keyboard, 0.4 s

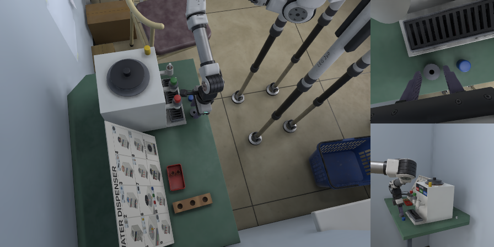R 94 1088 468, -21 98 -4, -20 -1 98, 47. Base. Camera 1121, 5 94 35, 100 -5 0

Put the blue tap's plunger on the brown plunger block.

> a12 r76 w27 x22
